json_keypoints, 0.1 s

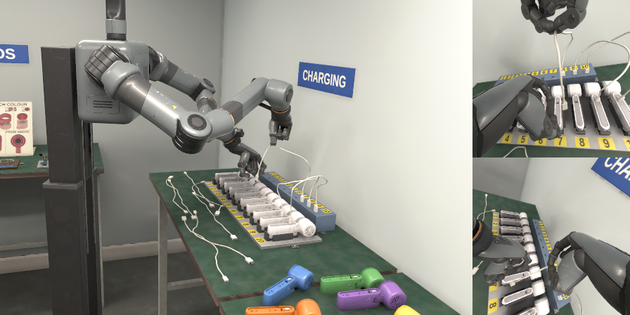R 579 50 287, -10 0 -100, 37 93 -3, 0, tips 18 38 108, 24 50 109, 6 45 63, -14 43 56. L 509 60 162, 17 -31 -94, -73 -67 9, 16, tips 18 -24 107, 26 -69 109, 6 -44 75, -13 -40 67. Base. Camera 439 -1430 627, 1 97 -25, 100 1 5
{"right": {"points": [590.0, 49.7, 406.0, 574.8, 40.6, 286.9, 582.2, 59.2, 286.2], "thumb": [17.9, 37.9, 107.7], "index": [24.1, 49.6, 109.0], "middle": [5.6, 45.1, 63.3], "ring": [-13.5, 42.6, 56.3]}, "left": {"points": [488.9, 96.7, 274.7, 496.0, 47.7, 163.9, 522.3, 71.8, 160.7], "thumb": [17.6, -24.0, 107.5], "index": [26.0, -68.7, 108.6], "middle": [5.6, -43.9, 74.9], "ring": [-13.1, -40.1, 66.6]}, "base": [0.0, 0.0, 0.000]}

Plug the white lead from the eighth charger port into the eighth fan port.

{"right": {"points": [589.9, 49.9, 406.0, 574.6, 40.6, 286.9, 582.2, 59.5, 286.2], "thumb": [19.8, 53.3, 98.2], "index": [23.2, 34.9, 97.7], "middle": [5.6, 44.9, 63.9], "ring": [-13.3, 41.9, 57.0]}, "left": {"points": [495.0, 87.2, 274.7, 503.0, 39.7, 163.7, 526.0, 61.1, 160.7], "thumb": [17.6, -29.0, 107.5], "index": [26.0, -63.7, 108.6], "middle": [5.6, -44.0, 74.3], "ring": [-13.3, -40.1, 66.7]}}
